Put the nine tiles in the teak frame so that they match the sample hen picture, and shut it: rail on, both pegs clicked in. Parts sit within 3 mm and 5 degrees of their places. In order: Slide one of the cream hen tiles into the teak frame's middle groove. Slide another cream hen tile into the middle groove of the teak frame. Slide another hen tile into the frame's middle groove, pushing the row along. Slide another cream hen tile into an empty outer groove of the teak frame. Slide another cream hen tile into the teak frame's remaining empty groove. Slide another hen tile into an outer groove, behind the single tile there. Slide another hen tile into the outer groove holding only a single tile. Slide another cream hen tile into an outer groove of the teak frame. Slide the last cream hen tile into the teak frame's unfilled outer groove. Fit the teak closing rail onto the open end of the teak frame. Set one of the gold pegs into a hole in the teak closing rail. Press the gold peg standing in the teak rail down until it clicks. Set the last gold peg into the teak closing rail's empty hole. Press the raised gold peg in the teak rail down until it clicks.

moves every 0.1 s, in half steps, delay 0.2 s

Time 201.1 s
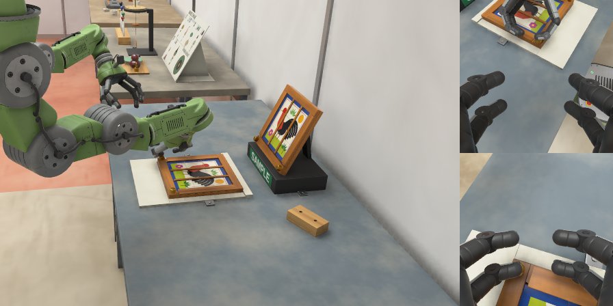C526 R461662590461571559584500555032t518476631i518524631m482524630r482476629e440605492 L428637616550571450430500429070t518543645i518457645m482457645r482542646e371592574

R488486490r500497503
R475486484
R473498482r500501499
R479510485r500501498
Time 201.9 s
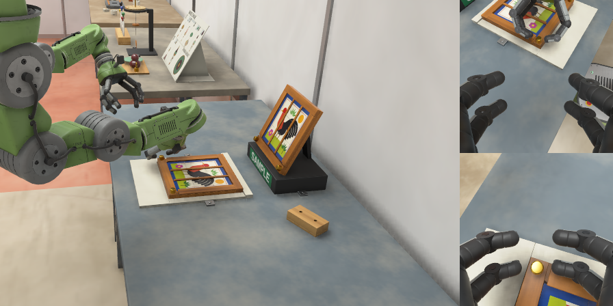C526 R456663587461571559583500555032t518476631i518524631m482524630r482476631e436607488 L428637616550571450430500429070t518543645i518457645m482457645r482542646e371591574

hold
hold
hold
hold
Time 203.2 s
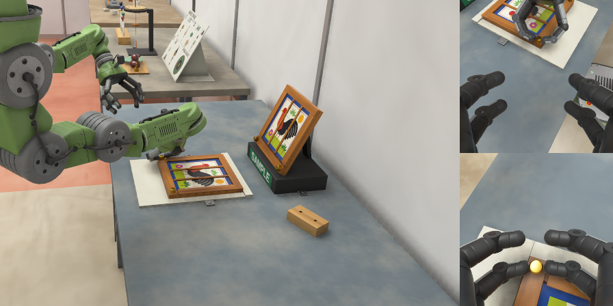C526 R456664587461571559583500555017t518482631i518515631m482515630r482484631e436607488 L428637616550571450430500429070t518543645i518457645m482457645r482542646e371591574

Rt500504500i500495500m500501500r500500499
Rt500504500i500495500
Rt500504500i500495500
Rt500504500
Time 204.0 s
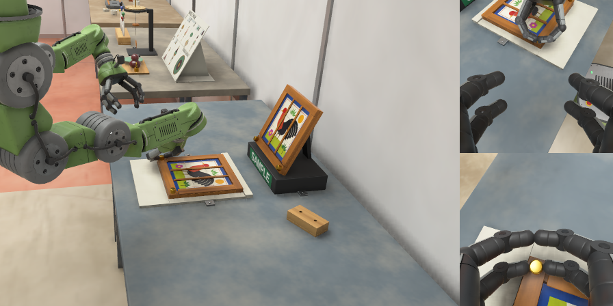C526 R456664587461571559583500555000t518492631i518505631m482514631r482484631e436607488 L428637616550571450430500429070t518543645i518457645m482457645r482542646e371591574

hold
R500496498i500495497
R500490498
R500484498t500502499
R498480498m500497499
R499478496r500503499
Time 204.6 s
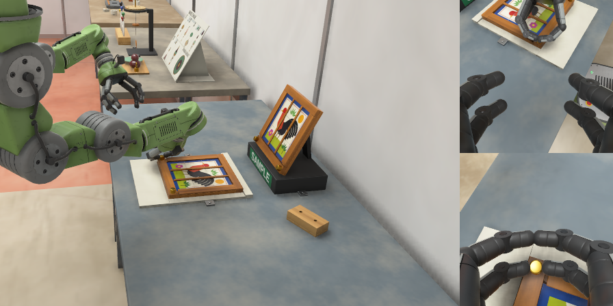C526 R456663587461571559583500555000t518492630i518504630m482513630r482485630e436607488 L428637616550571450430500429070t518543645i518457645m482457645r482542646e371591574

R501468494
R506472485
R513480478t500501500i500499500m500499501r500500501
R513490478t500504500i500500501m500496501r500503501
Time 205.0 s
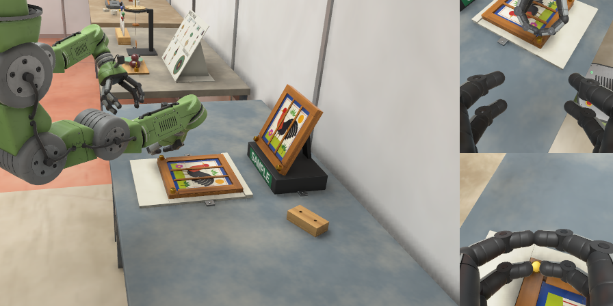C526 R457658586461571559583500555000t518492630i518504630m482511629r482488629e436606487 L428637616550571450430500429070t518543645i518457645m482457645r482542646e371591574

R508496487r500503501
Rm500495501r500504501
Rt500502499m500496500r500504501
R498498498r500505500
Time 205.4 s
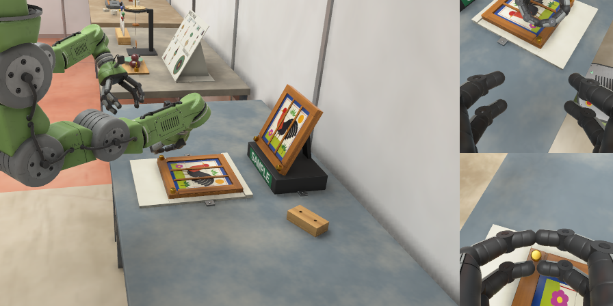C526 R459656583461571559583500555000t518494632i518506632m482507631r482491630e436605485 L428637616550571450430500429070t518543645i518457645m482457645r482542646e371591574

Rt500494499i500506498m500506499r500496499
Rt500488499i500512498m500512499r500490499
Rt500484499i500516499m500516499r500485499
Rt500488501i500513500m500513500r500487500
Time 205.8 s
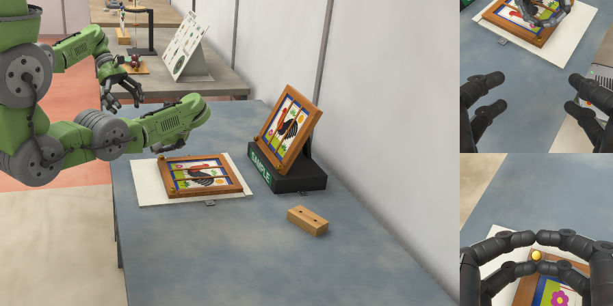C526 R459656583461571559583500555002t518490631i518509631m482508631r482491631e436605485 L428637616550571450430500429070t518543645i518457645m482457645r482542646e371591574

hold
hold
Rt500500499
Rt500500499
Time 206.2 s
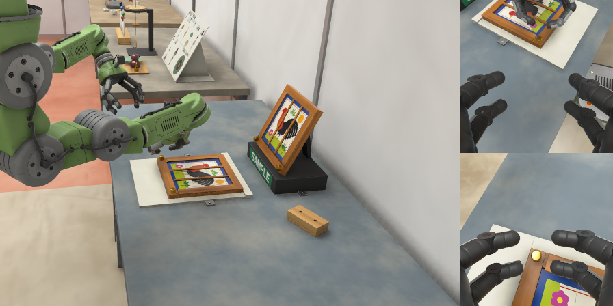C526 R459656583461571559583500555031t518476632i518523630m482523630r482477630e436605485 L428637616550571450430500429070t518543645i518457645m482457645r482542646e371591574

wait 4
R504502516
R509506531
R509512531
R508518523500500500500
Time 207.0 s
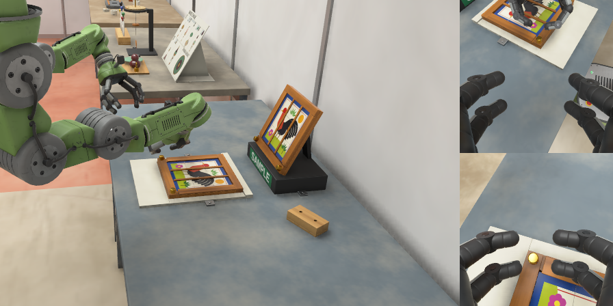C526 R459657586461571559583500556032t518476631i518524630m482524631r482476630e437605487 L428637616550571451430500429070t518543645i518457645m482457645r482542646e371591574

R504518510
R500514498
R499512492
R499510494
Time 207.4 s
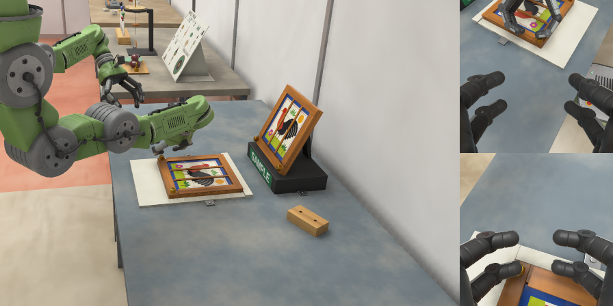C526 R461661590460571558583501556032t518476631i518524630m482524631r482476630e440604492 L428637616550571450430500429070t518543645i518457645m482457645r482542646e371591574

R499510494
R499514494r500500501
R499514494
R499516494
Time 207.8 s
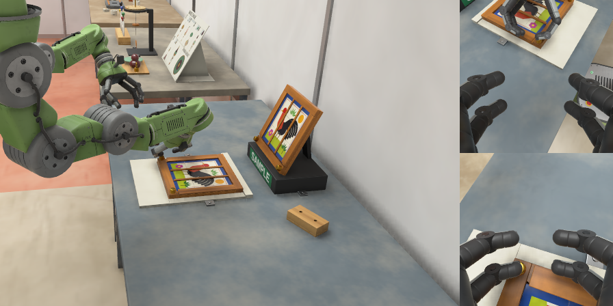C526 R461662590461571559583500556032t518476631i518524630m482524631r482476629e440605492 L428637616550571450430500429070t518543645i518457645m482457645r482542646e371591574

hold
Rr500499503
Rr500499504
hold
R499512494
R499502496r500498504
R500490498r500498504
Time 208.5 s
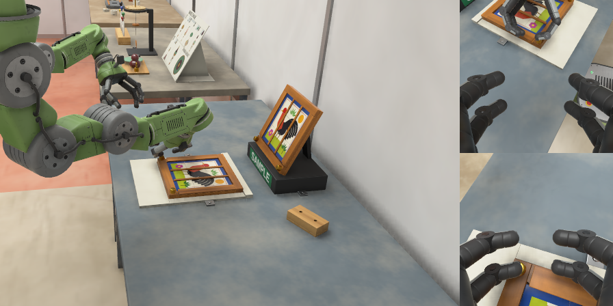C526 R461662590461571559583501555032t518476631i518524630m482524631r482477629e440604492 L428637616550571450430500429070t518543645i518457645m482457645r482542646e371592574

R489484492
R475486484
R473498480r500501498
R479510485
